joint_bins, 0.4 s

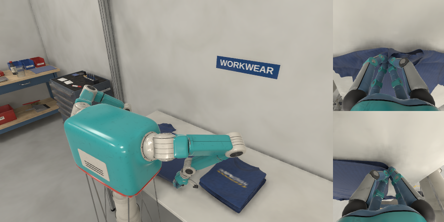R joints 67 57 -123 125 27 -27 -21, 241 -205 28, 1 39 -92, -70 66 27, 0, tips 0 -2 121, 8 0 128, 0 11 127, -6 0 127. L joints 70 65 -98 97 -96 57 96, 437 353 98, 0 1 -100, 67 74 1, 1, tips 0 8 124, 10 0 124, 0 -6 126, -4 0 127. Torso joints 560. Base. Camera -490 -671 1014, 71 51 -48, 56 -83 -4

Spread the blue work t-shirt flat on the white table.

128 128 128 128 128 128 128 0 128 128 128 128 128 128 128 128 128 128 128 128 113 137 127 115 130 115 105 0 128 128 128 128 128 128 128 128 128 128 128 128 128 128 128 128
